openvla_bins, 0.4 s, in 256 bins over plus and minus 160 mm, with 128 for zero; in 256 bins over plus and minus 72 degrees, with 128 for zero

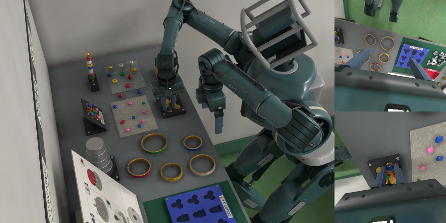R 6 -20 1799, 6 74 67, -96 22 -16, 22. L 136 16 1453, 6 74 67, 26 64 -72, 110. Base. Camera 1227, -6 -74 -67

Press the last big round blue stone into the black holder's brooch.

109 117 123 128 128 128 66 128 128 128 128 128 128 255 128 128 128
